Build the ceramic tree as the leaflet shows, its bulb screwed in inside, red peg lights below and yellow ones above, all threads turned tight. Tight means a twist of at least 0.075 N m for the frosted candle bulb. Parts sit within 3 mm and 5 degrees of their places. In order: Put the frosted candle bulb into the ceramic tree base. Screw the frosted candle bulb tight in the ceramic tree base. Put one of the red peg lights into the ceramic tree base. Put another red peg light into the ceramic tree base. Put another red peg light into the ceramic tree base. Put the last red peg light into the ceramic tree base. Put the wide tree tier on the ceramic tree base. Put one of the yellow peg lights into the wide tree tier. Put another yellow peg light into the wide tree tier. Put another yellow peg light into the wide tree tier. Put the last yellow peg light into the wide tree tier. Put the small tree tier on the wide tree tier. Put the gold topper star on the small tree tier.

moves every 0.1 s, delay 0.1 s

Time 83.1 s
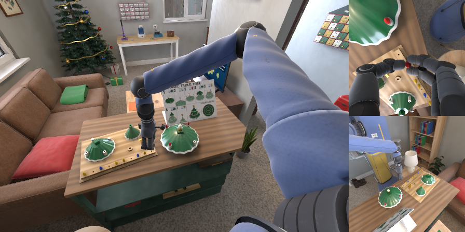C541 R468662378499600500482500402001t500486658i515510660m485509660e567535391

R552495514500511499500e555500488
R553496514500511499500e556500485
R551495514500510499500e552502484
R551495514500511499500e552504482
R551498514500511499500e551505480
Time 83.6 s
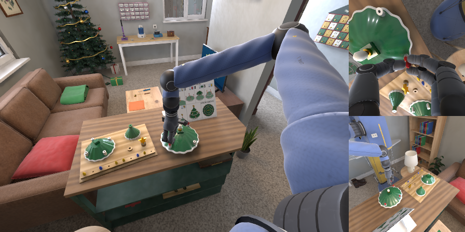C541 R496660387500600500462500407001t500486658i515510660m485509660e597535383

R550499513500510499500e547506479
R547499513500510500500e543506478
R540502511500508500500
R530505508500506499500
R516508504501504499500
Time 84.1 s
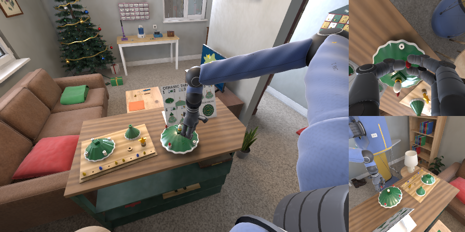C541 R522660395499600500446499416001t500486658i515510660m485509660e621537372

R506510501
R500506499
R499501498
hold
hold
